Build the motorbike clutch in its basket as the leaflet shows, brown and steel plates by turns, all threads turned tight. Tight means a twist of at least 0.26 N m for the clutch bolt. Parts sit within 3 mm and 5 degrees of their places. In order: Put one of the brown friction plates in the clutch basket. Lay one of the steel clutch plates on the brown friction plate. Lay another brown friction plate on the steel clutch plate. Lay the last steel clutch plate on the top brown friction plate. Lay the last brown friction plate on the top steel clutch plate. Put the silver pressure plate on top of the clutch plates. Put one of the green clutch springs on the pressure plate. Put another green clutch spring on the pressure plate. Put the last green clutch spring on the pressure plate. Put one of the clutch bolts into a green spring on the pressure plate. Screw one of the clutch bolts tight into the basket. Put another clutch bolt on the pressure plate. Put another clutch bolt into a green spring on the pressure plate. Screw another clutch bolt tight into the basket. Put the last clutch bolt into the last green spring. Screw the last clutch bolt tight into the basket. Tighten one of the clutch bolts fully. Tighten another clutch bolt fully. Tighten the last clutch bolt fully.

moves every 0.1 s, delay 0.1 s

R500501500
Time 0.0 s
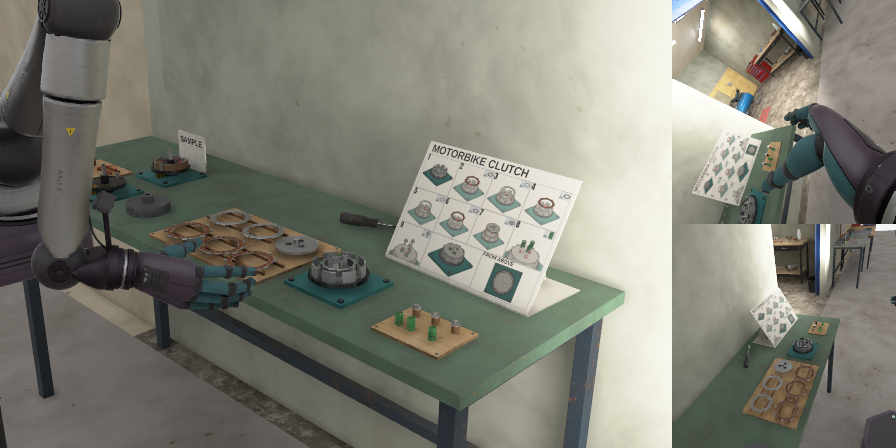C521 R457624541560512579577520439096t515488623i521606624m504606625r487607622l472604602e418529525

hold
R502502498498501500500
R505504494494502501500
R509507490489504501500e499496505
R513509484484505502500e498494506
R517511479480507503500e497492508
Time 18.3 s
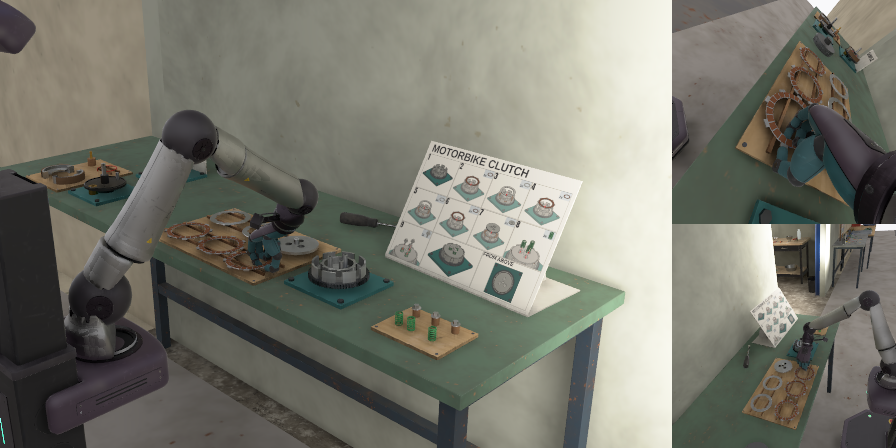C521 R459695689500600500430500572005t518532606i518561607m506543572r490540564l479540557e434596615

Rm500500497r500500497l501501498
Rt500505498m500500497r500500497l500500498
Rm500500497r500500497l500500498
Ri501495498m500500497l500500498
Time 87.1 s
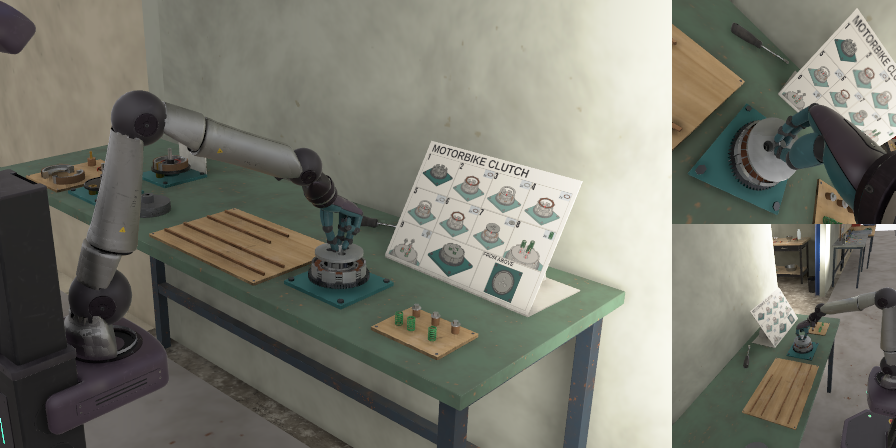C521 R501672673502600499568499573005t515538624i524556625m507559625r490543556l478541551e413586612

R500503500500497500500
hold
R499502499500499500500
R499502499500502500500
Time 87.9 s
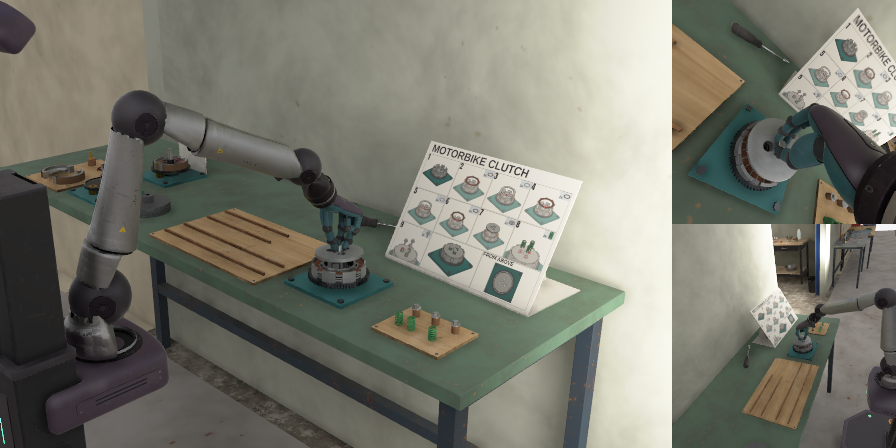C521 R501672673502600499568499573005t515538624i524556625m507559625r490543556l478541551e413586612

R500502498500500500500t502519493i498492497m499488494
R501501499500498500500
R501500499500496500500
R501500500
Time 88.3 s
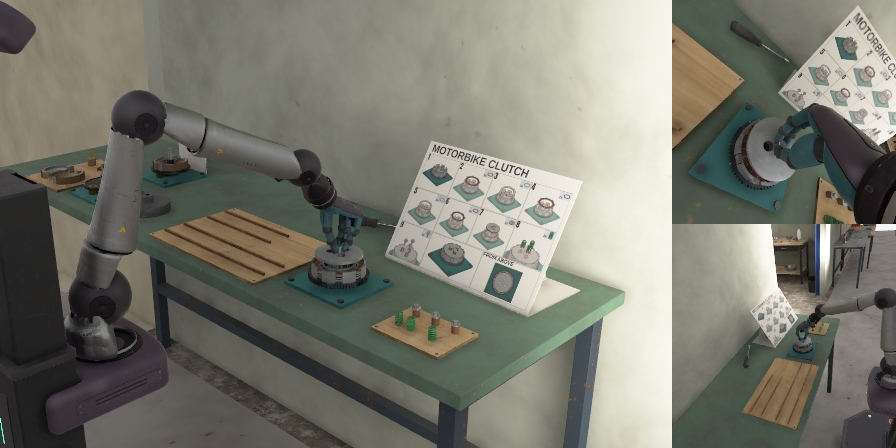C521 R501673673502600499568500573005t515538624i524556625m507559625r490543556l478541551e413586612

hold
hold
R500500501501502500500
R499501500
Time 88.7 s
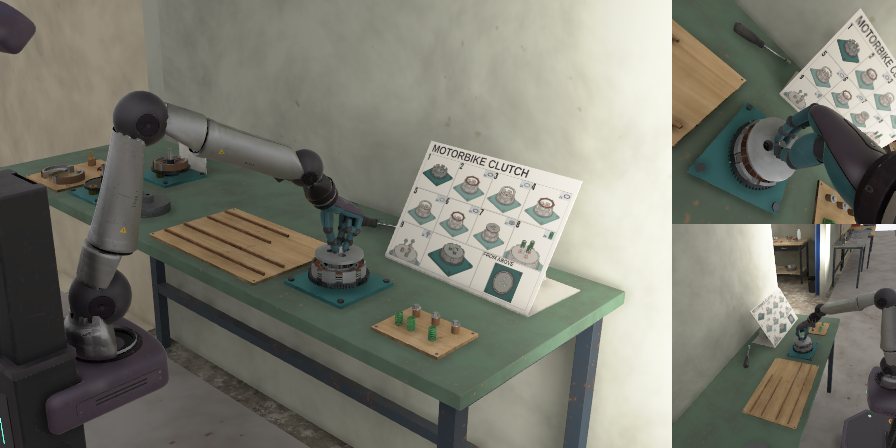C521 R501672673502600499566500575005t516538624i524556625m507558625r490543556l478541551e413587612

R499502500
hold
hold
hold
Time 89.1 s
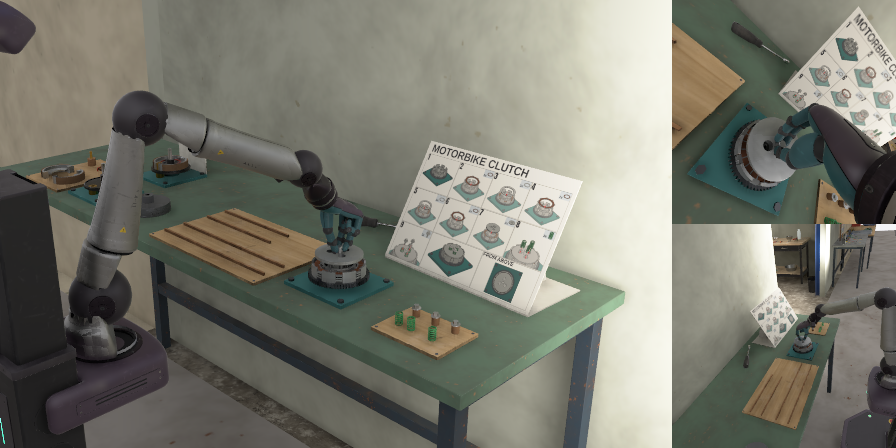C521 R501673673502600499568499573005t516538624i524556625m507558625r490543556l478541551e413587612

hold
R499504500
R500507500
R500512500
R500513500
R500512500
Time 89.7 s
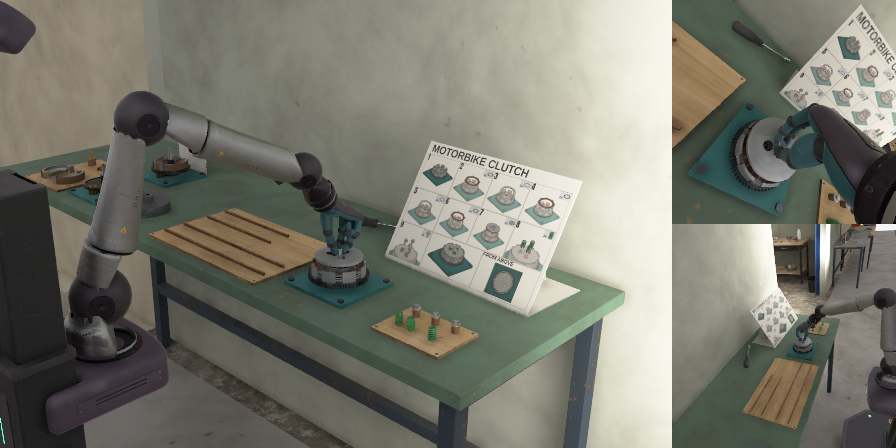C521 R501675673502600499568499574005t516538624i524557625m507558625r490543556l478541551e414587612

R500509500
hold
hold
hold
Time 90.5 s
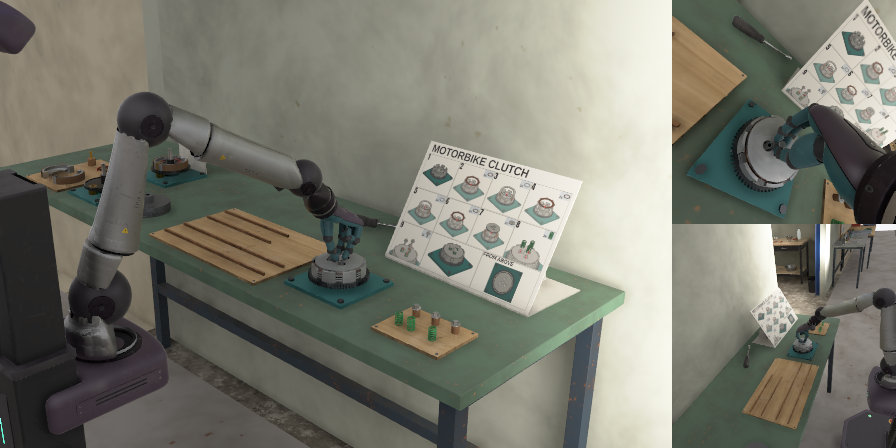C521 R502678673502600500568499573006t516536625i524556625m507558625r490543556l478541551e415587612

Rt500496499i500505499m500506500
Ri500504500
Ri500501500
Rt500499500m501506502
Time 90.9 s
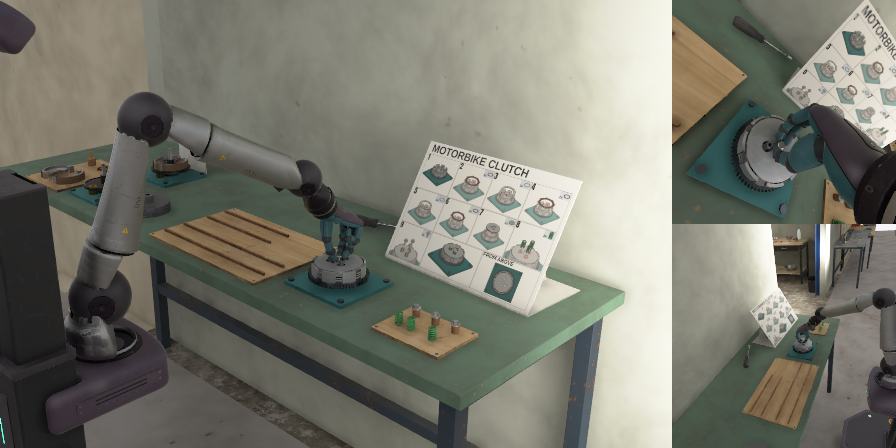C521 R501678673502600499568499573013t516532624i524561625m506559623r490543556l478541551e415587612

R500500500m501507502
R500496500m501507503
R500492501m501508503
R500486501
R499482502m502506502
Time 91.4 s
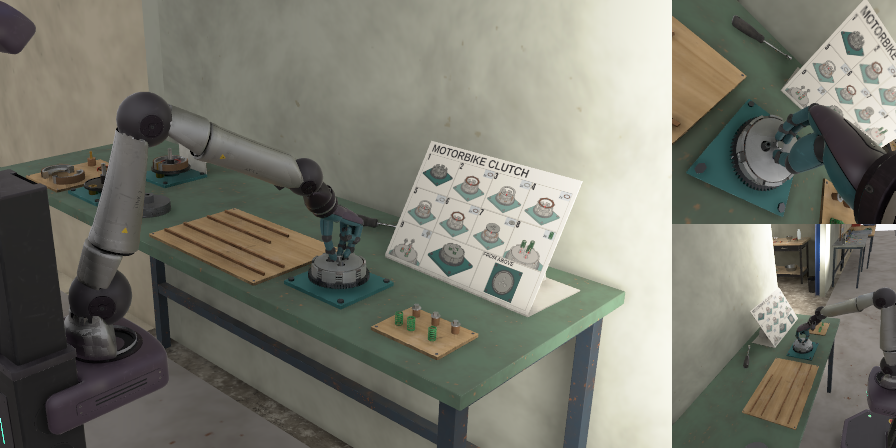C521 R502676673502600499568499573016t515532624i524561625m507564625r490543556l478541551e415587612

R499486500t500499500i500501500m500499500r500499502l500499501
Rm499496499l500499503
R500498499m498495499r500498506l500499503
Rr500499504l501499506
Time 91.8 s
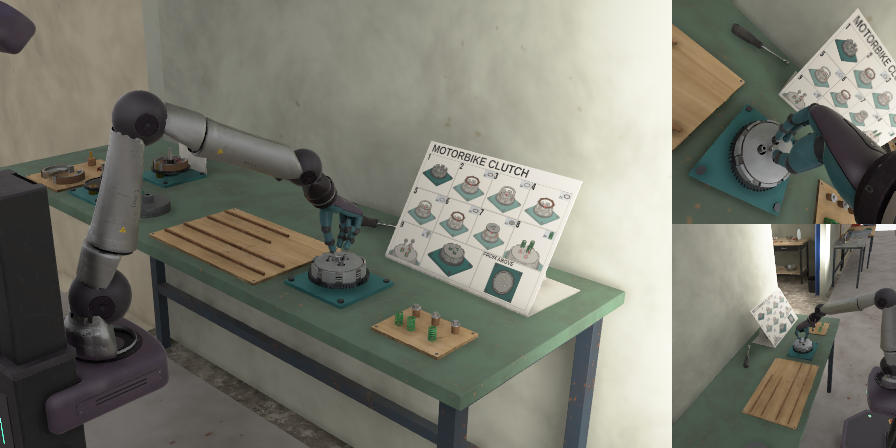C521 R501672674502600499568499574017t515531624i524561625m507565626r490542558l478540553e413587612

Ri500501500
Rr500500502l501499504
Rr500500502l500500502
Rr500500502
R502501496500501500500t500496500i500505501m500505500r500500502l500500501
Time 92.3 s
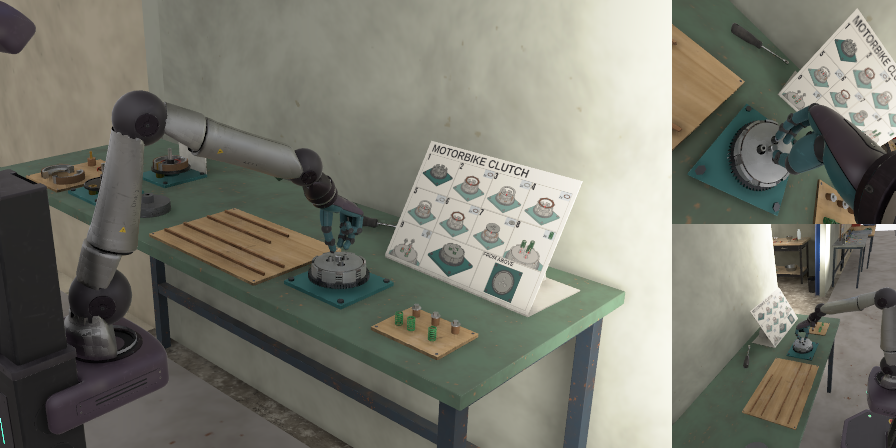C521 R501672673502600499568499574017t515531624i524562625m506563625r490541563l479539559e413587612

R506501489500504500500r500500502
R514503476500509500500i500504500
R523504461500514500500r500499501
R531505448500519500500
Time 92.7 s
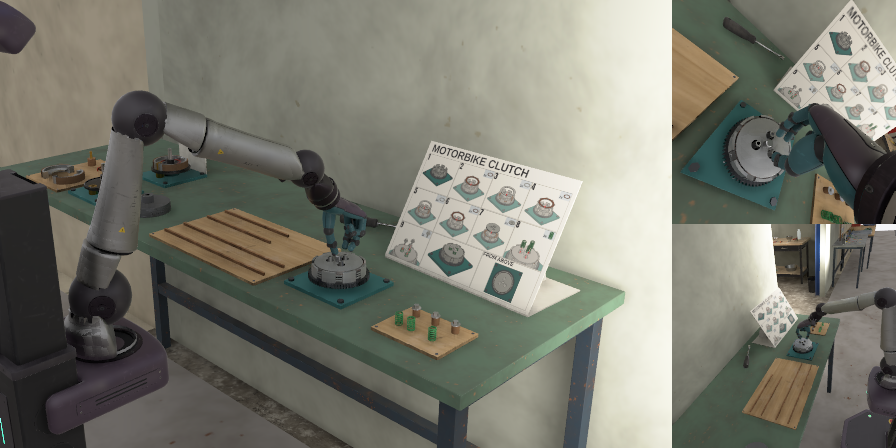C521 R504672669502600499572499570025t515527624i524567625m506567625r490541565l478539560e413587612

R536506439500522500500
R539506436501524501500
R540506434501524501500
R538507436501523501500
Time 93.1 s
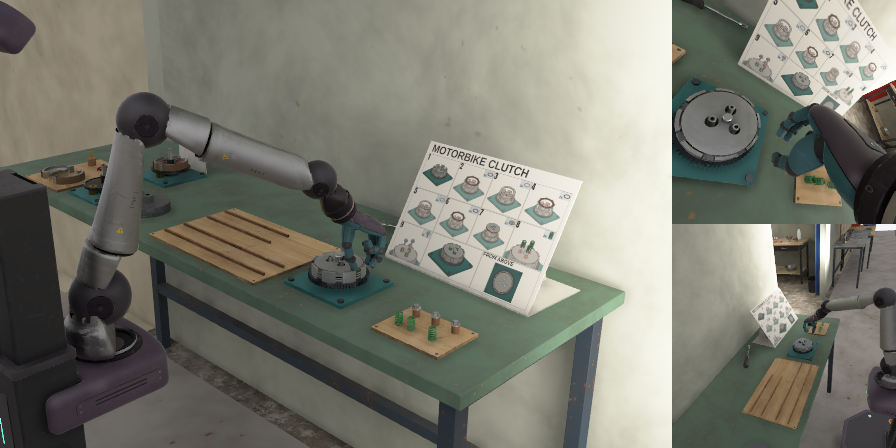C521 R516674650501600500586500550025t515527624i524567625m506568625r490540566l479539560e415587611

R535509440500521500500
R530512448500517500500
R524515459500511500500
R517516470500506500500
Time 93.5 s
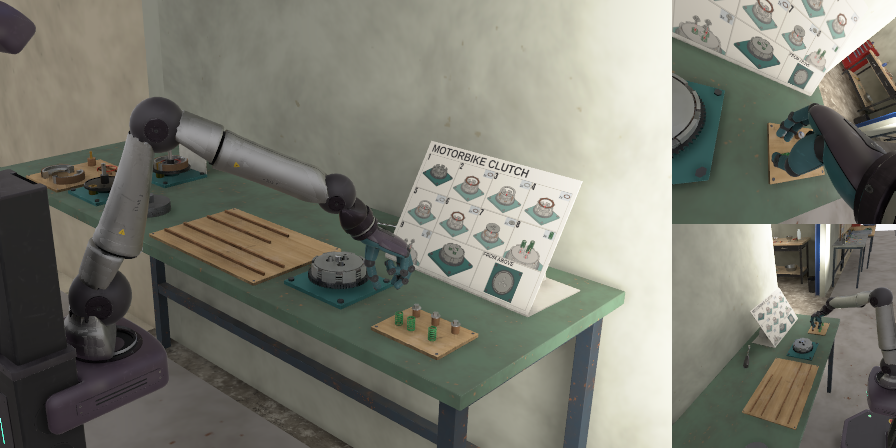C521 R527677632500600500595500530025t515527624i524567625m506568625r490540566l479539560e421589611

R511514481
R506510489
hold
hold
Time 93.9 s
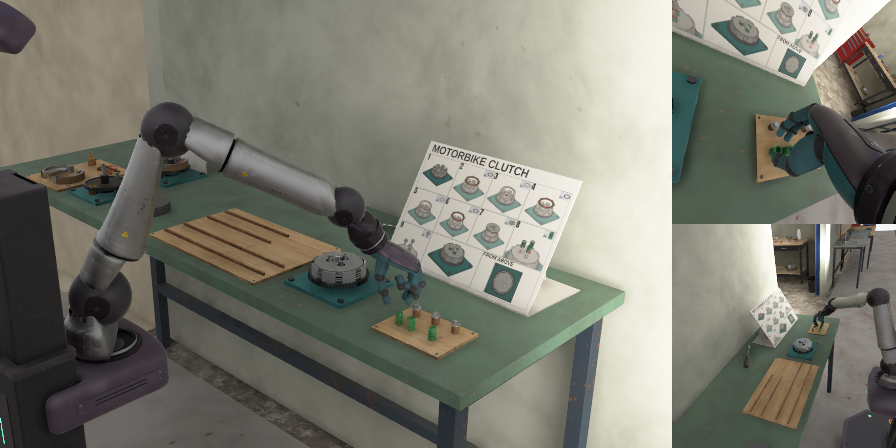C521 R531681625500600500596500526025t515527624i524567625m506568625r490540566l479539560e426591609

hold
hold
R500500499500495500500
R500499499500489500500
R500499497500479500500
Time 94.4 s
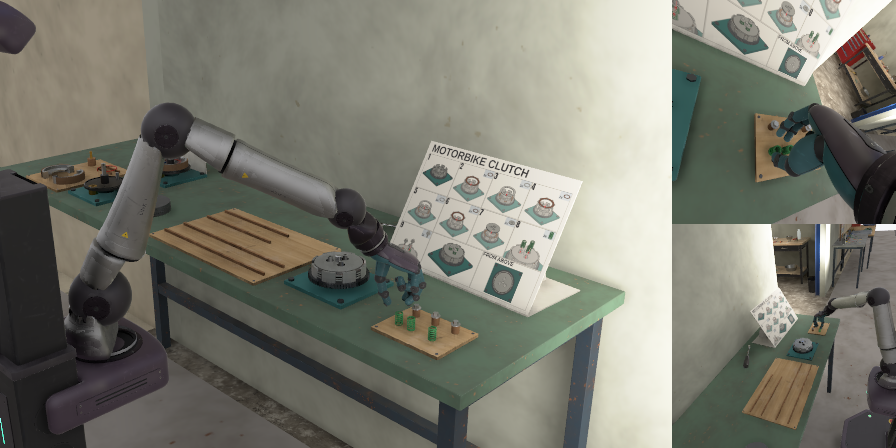C521 R531681625500600500596500529025t515527624i524567625m506568625r490540566l479539560e426591609

R500498497500471500500
R501499495500467499500
R501499494501467499500
R501501493501475499500
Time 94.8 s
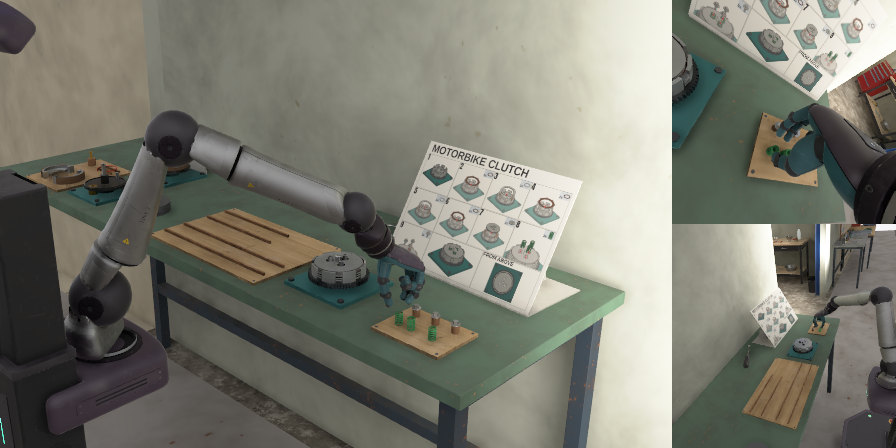C521 R531680624500600500583500556025t515527624i524567625m506568625r490540566l479539560e430593601

R501503494501483500500
hold
R500503498
hold
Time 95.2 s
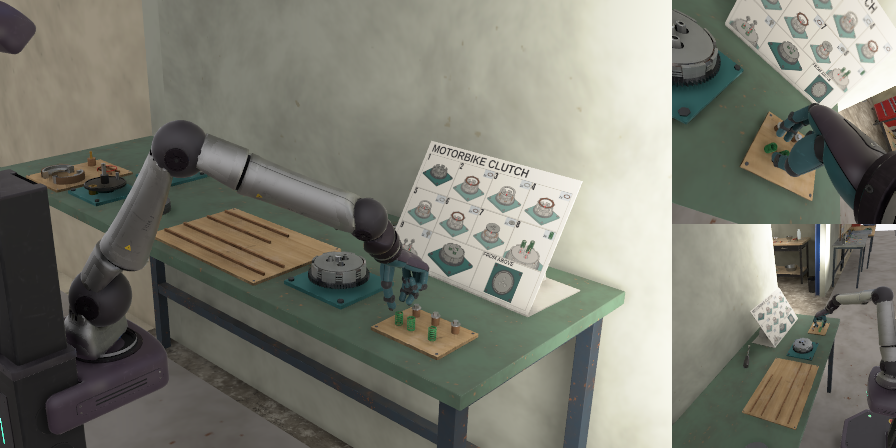C521 R532681622500600500570500571025t515527624i524567625m506568625r490540566l479539560e434596595

hold
hold
R500504500
R499509500499500500500
R499514501
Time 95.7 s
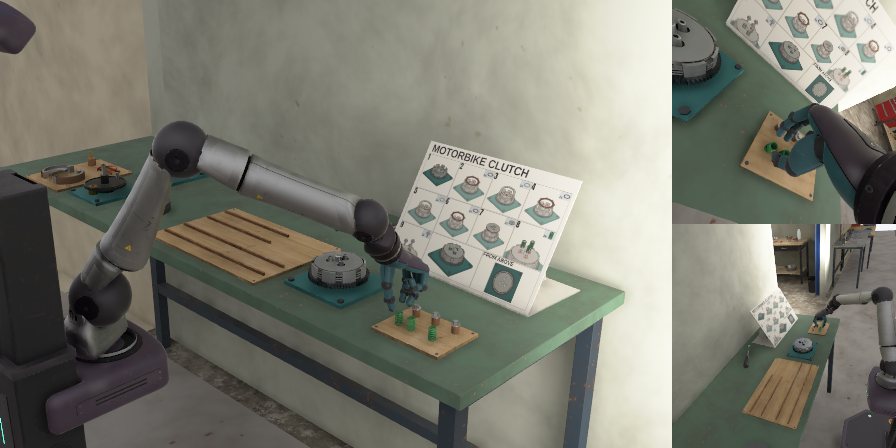C521 R532681622500600500570500571025t515527624i524567625m506568625r490540566l479539560e434596594

R499517501
R499516501
R499513500
R499508500
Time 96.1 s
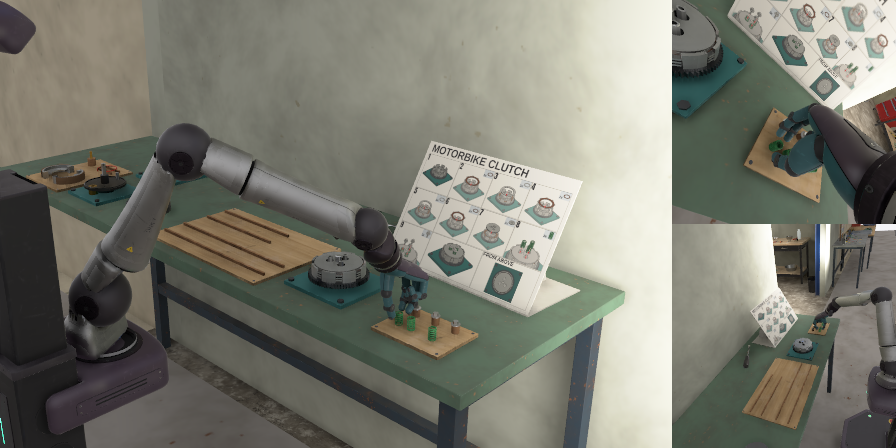C521 R532686623500600500570500571025t515527624i524567625m506568625r490540566l479539560e435597594

hold
hold
Rt500505500i500496500m500495500
hold
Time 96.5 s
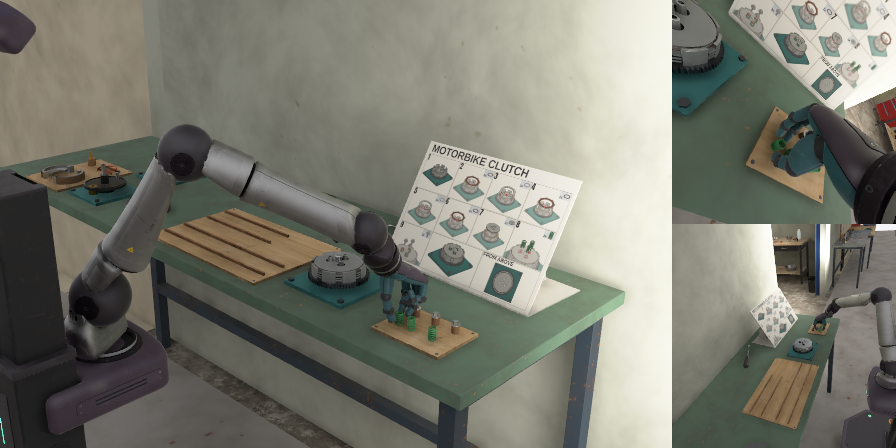C521 R532688623500600500570500571025t515527624i524567625m506567625r490540566l479539560e436597594

Ri500496500m500495500
Rt500504500i500496500m500494500
Rt500504500i500496500m500495500
Ri500496500m500494500
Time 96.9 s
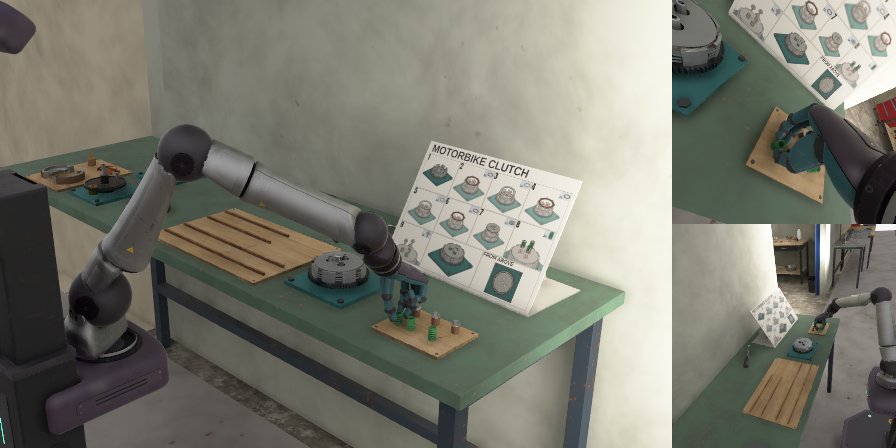C521 R532688623500600500570500571013t515533624i524562625m506560626r490540566l479539560e436597594

Ri500495500m500494499
Ri499499500m500499499
Rt500507498i499499499m500498498r500501499l500500499
Rt501510497i499498499m500498498r500500497l501500497
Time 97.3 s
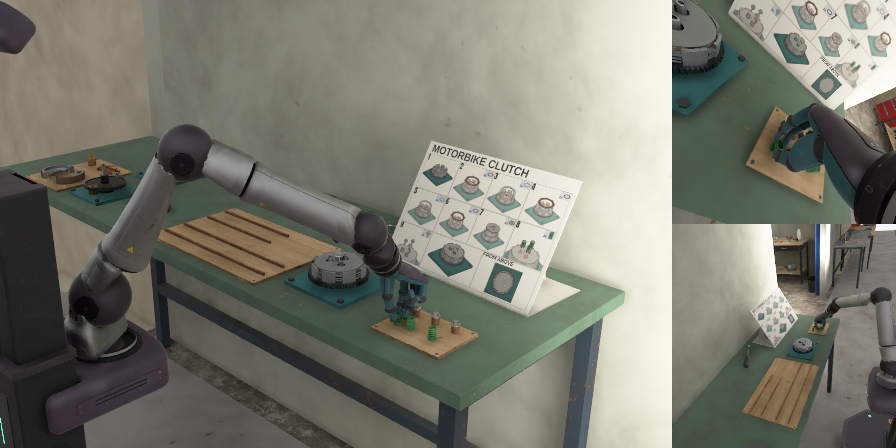C521 R532688623500600500570500571010t515533625i524559626m506557626r490540566l479539560e436597594

hold
Ri499495499m500495499r500500497
Rm500495498r500500497l501500498
Rl501500498
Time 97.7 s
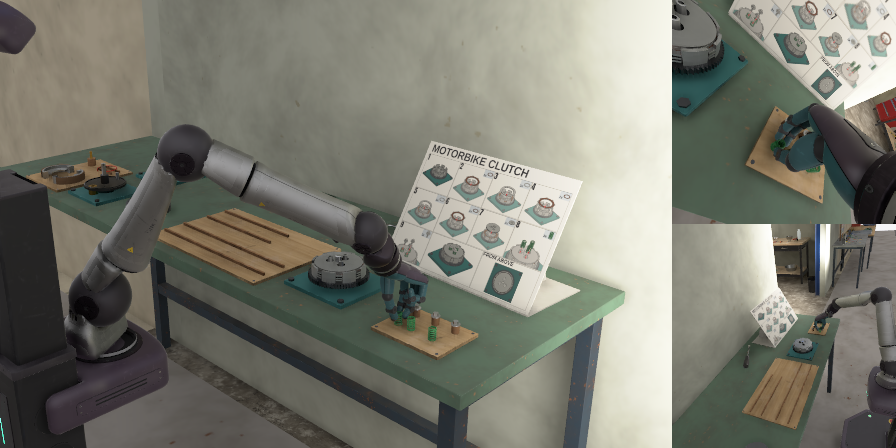C521 R532688623500600500570500571008t516535624i524560626m506558626r490540562l479539557e436597594

Rt500508498r500500497l500500498
Rl500500498
Rr500501497l500500498
R500500500
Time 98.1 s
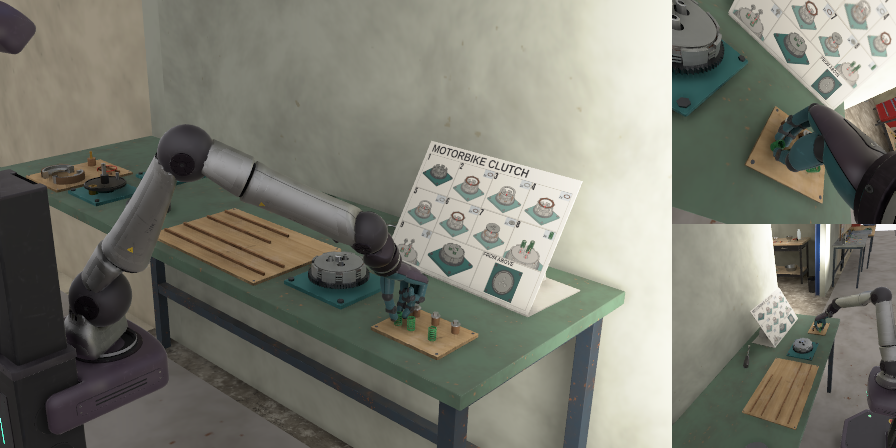C521 R532688623500600500570500571009t515535624i524559626m506557625r490540559l479539554e436597594

R500498500r500501498l500501498
R499493500
R498486501
R496478504r499501499l500501499
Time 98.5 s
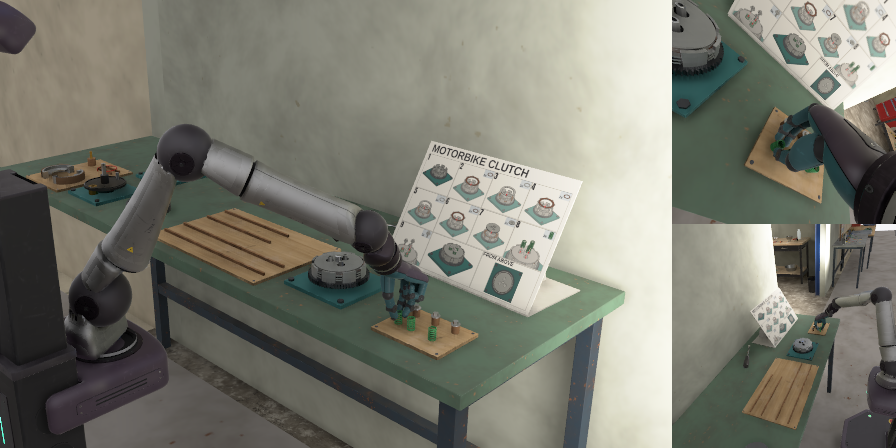C521 R532686623500600500570500571009t515535624i524559626m506557625r490541557l479540552e436597594

R494471509500501500500
R489468518500504500500
R482468528500508500500r500502499l500501500
R474474540500514500500
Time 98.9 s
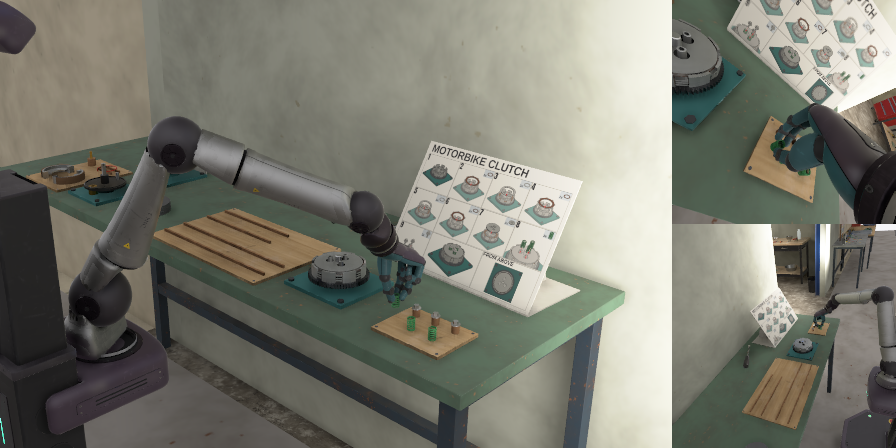C521 R530677626500600500572500570009t515535624i524559626m506557625r490542556l478541551e432594596

R468480549500519500500
R463487557500524500500
R461490561500526500500
R460492562501527499500
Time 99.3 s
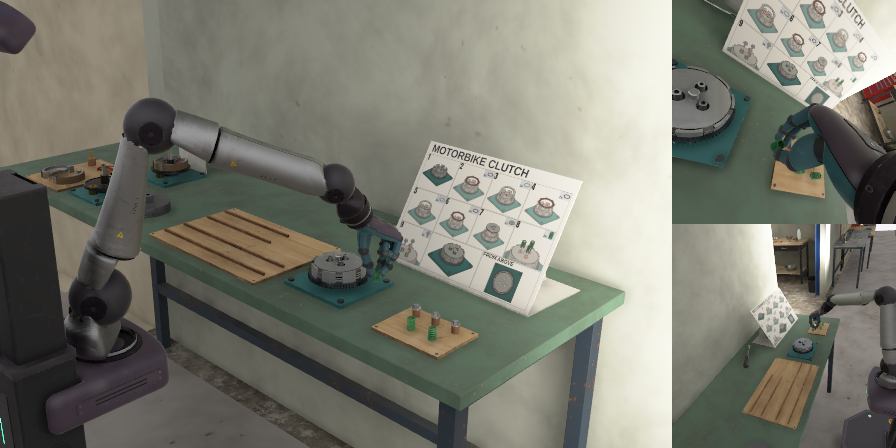C521 R519671642500600499585501553009t515535624i524559626m506557625r490543556l478542551e419588605

R461493560501527499500
R465496554501524499500m500497499
R472499545501519500500
R479504533500513500500
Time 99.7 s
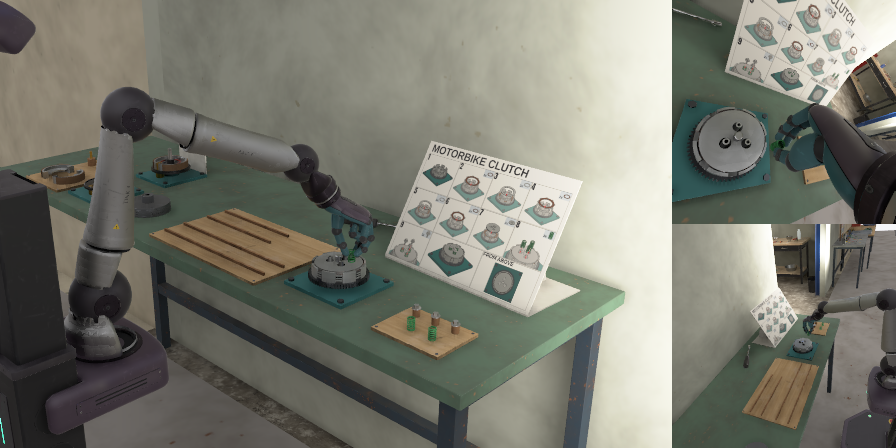C521 R507669661500600500596500527009t515535624i524559626m507557625r490543556l478542551e408585614

R487507521500508500500
R492509513
R495508506
R497505504
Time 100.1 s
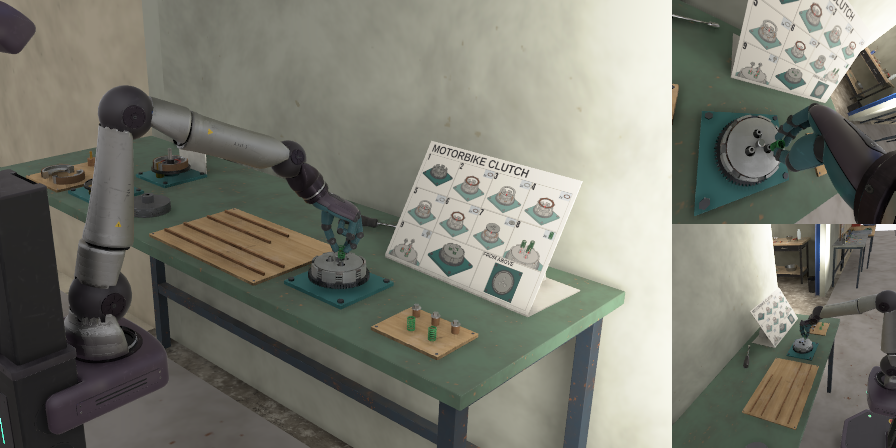C521 R503671668500600500598500518009t515535624i524559626m507557626r490543556l478542551e405586618

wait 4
R500501499
hold
hold
hold
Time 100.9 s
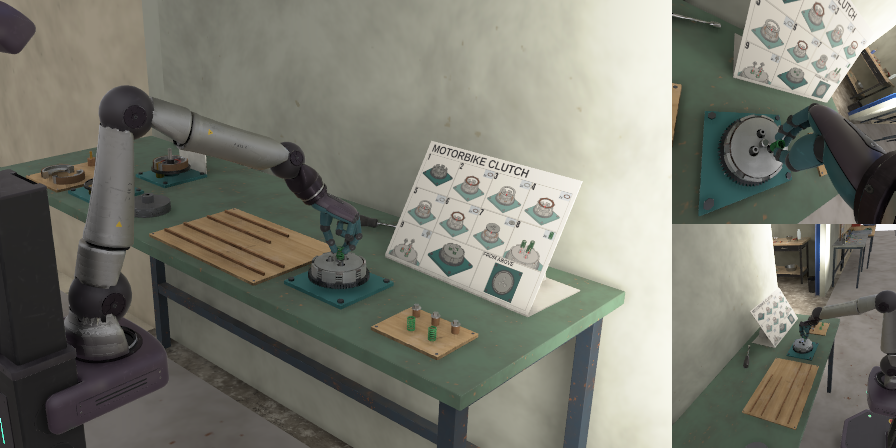C521 R502671668500600500598500518009t515535624i524559626m507557626r490543556l478542551e406586619

R500503500501500499500
R500505500501500497500
R500506499
R500506499
R501505499
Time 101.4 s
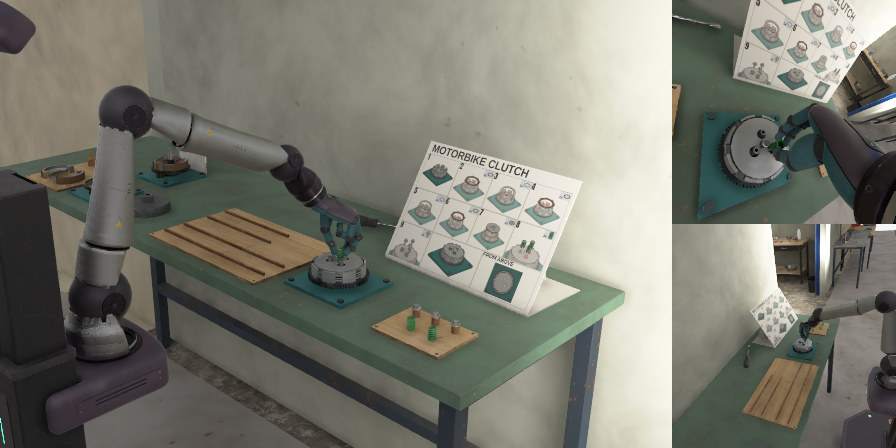C521 R502672669502600501598498518009t515535624i524559626m507557626r490543556l478542551e405586619

hold
R500502499
hold
hold
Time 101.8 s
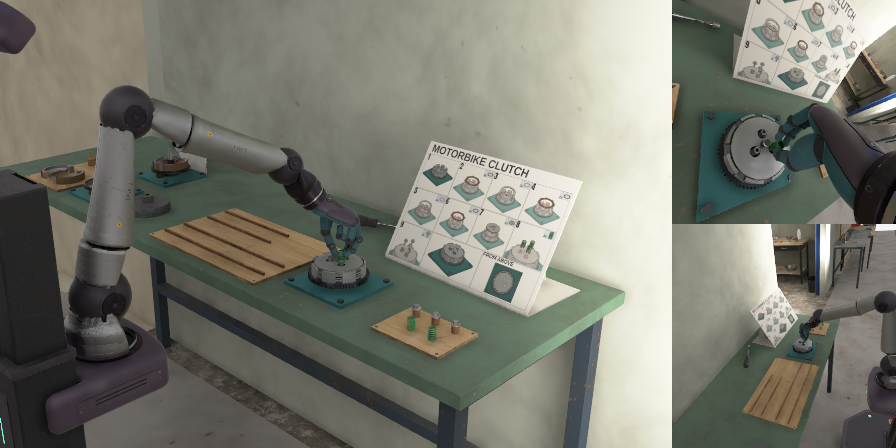C521 R503673669503600501598497518009t515535624i524559626m507557626r490543556l478542551e406586619

hold
R499503499
R499506499
R499508499
R500508499
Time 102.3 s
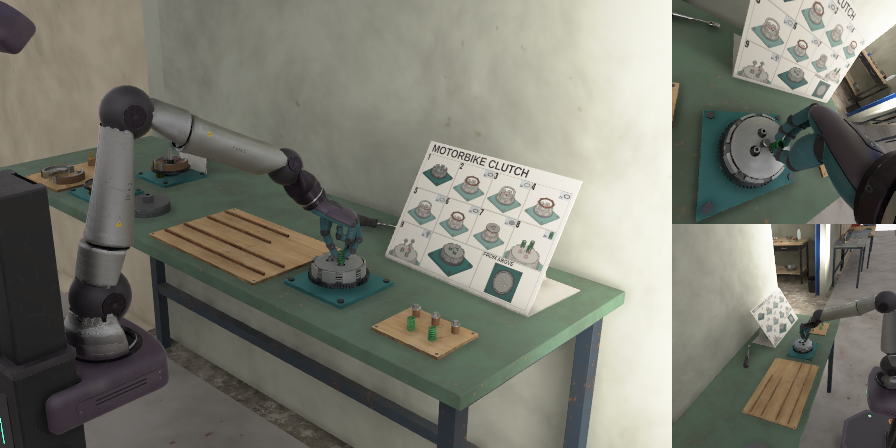C521 R503674668503600501598497518009t515535624i524559626m507557626r490543556l478542551e405586619

hold
R500503500
hold
hold
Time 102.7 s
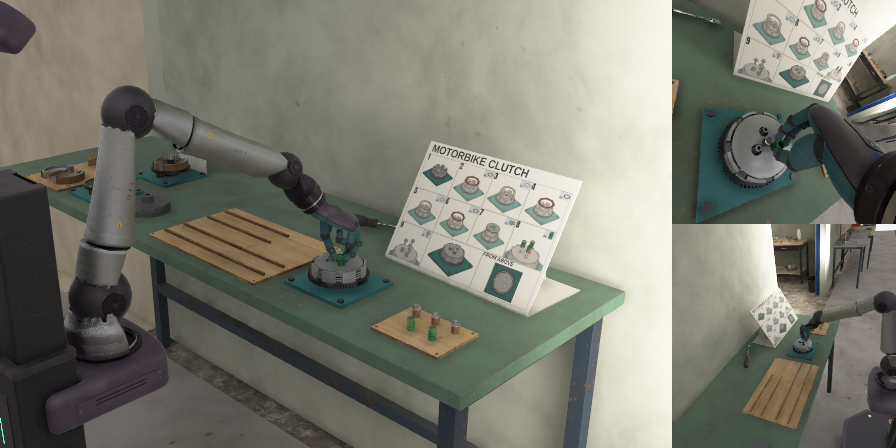C521 R503676668503600501598497518009t515535624i524559626m507557626r490543556l478542551e406586620

R499504500
R499507499
R500509499
R500507499t501506499i500497499
Rt500502500i500499500m500499500
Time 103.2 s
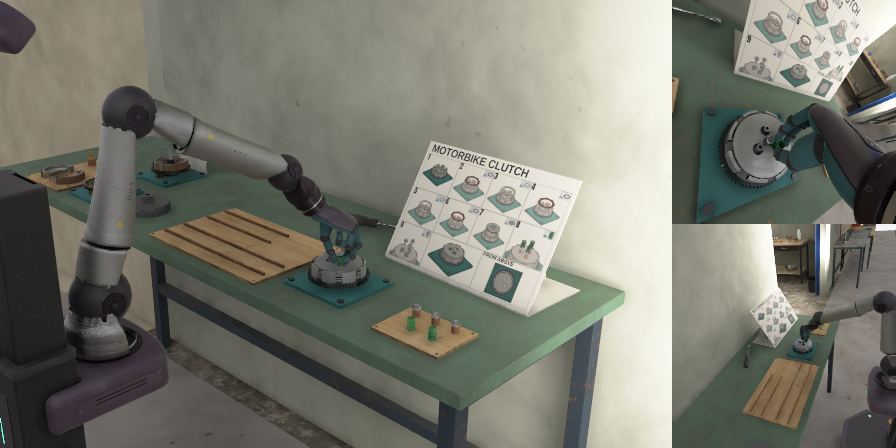C521 R502677668503600501598497518009t515535624i524560626m507558626r490543556l478542551e406586620

R500502500t500499500i500501500m500501500
Rt500497500i499503500m500503500
Rt500495500i499504500m500504500
Rt500496500
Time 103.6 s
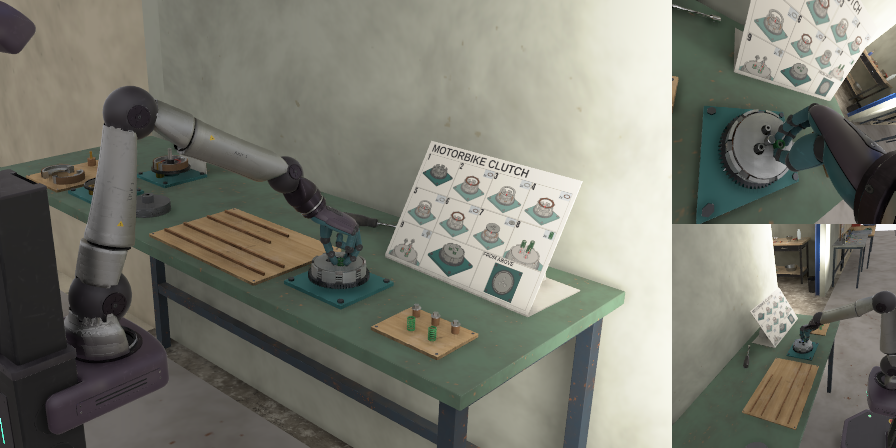C521 R503678668503600501598497518011t515534625i524561626m507559626r490543556l478542551e407586621

Rt500496500i500502500m500502500
hold
Rt500497500
R499497499t500497500
R499492499
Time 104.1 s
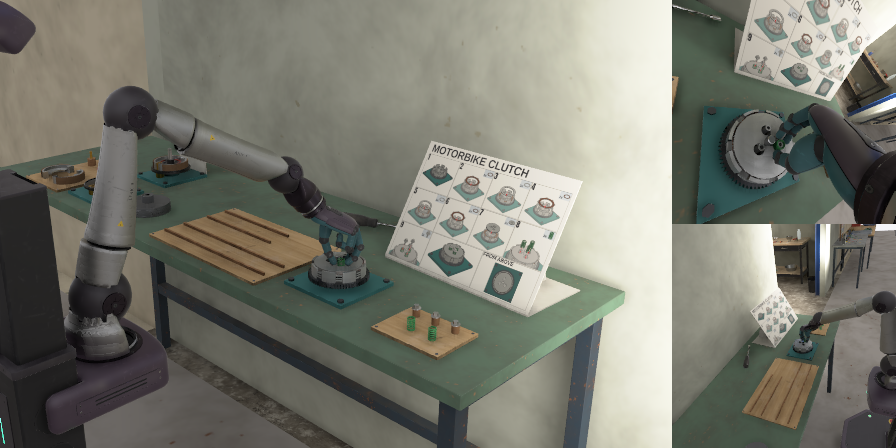C521 R503678668503600501598497518018t515531624i523564626m507562626r490543556l478542551e407586621

R500486500m500501500
R500484500t500501500i500499499r500499502l500500503
R500488500t500502500r500498506l501498505
Ri500499500r500498504l501497504
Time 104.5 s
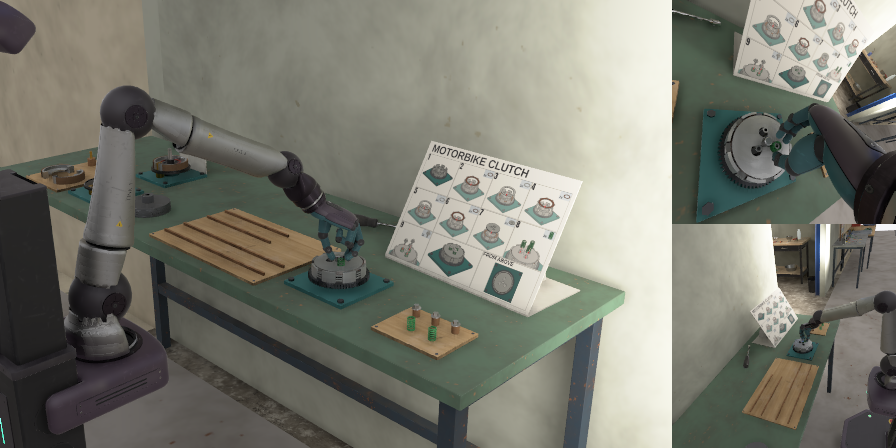C521 R503675668503600501598497518020t515528624i523564626m507563626r490543556l478542552e406586619

Rm500500499r500498506l501498504
R500500499r500499505l500500503
hold
Rl500500502
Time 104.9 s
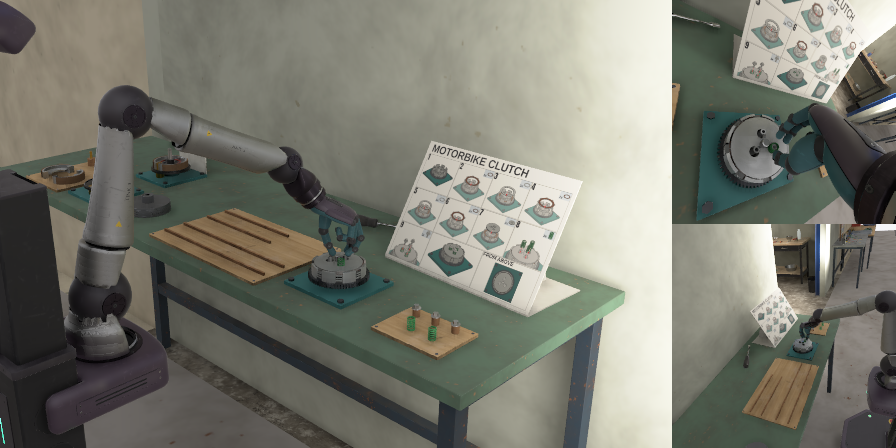C521 R502673668503600501598497518018t515530624i523563626m507563625r490540563l479539557e405586619

Rr500500501
Rr500500501
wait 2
R505501492500502500500t500496500i500504500m500504500
R511502483500505500500
R522503467500509501500
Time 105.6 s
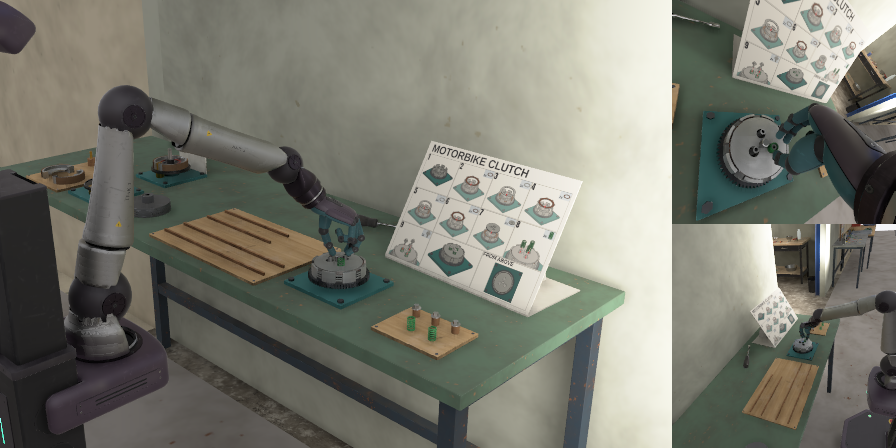C521 R503673668503600501598497518019t515530624i523564626m507564625r490540566l478539559e405586619

R531504454500513501500
R539504443500516501500
R543505437500518501500
R545504435500518501500
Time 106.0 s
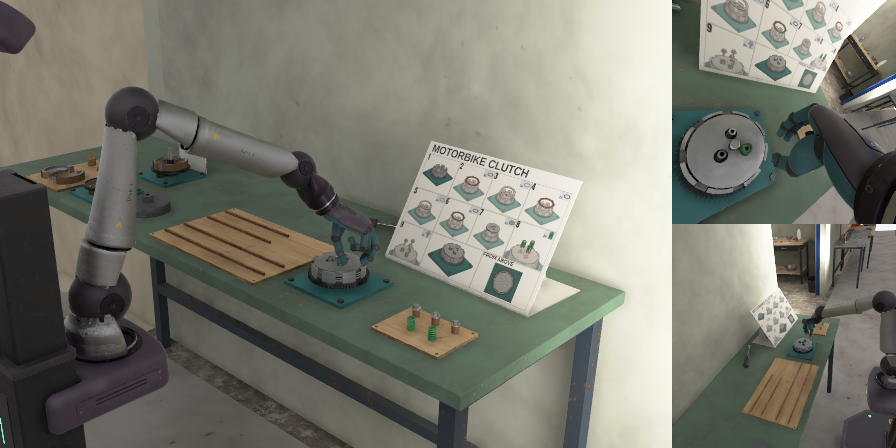C521 R511674656502600500600498505026t515526624i523567626m507567625r490540566l478539559e409586619

R545505435500518501500
R543506438500517501500
R540509442500515500500
R533513452500511500500
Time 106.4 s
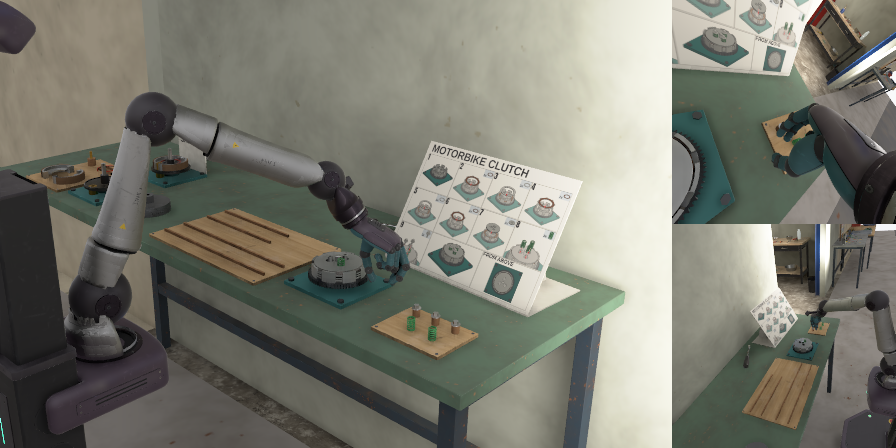C521 R526675635500600500599500485026t515526624i523567626m507567625r490540566l478539559e418589620

R525516462499507500500
R516515475
R510512484
R505508492
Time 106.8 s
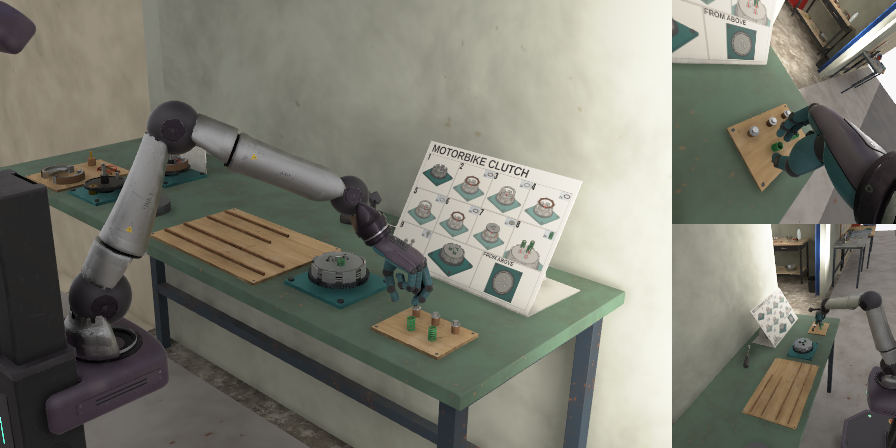C521 R536679621500600500597500475026t515526624i523567626m507567625r490540566l478539559e427593620

hold
R500502499
hold
hold
R500505498
